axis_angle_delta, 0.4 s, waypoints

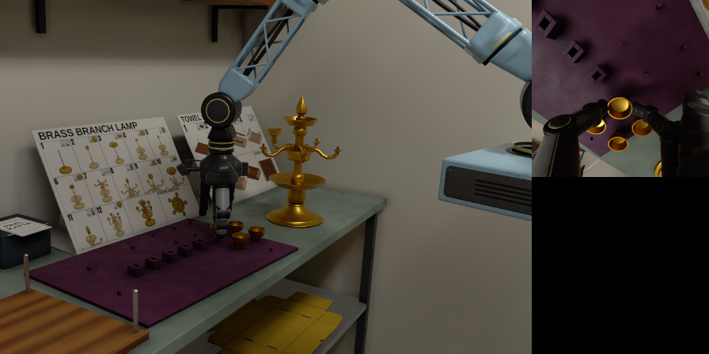R 679 310 54, -1 0 -100, 81 -58 0, 35, tips 0 -31 175, 30 110 169, 0 27 177, -30 108 170. Camera -275 1194 476, 66 -72 -23, -73 -68 5

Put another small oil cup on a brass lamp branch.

position: 1.1 -3.4 7.4; rotation: -0.15 0.06 0.99 1.7; gripper: 2.0; thumb: 0.0 1.5 -0.5; index: 0.0 -0.2 0.1; middle: 0.0 -2.2 -0.7; ring: 0.0 0.1 -0.1
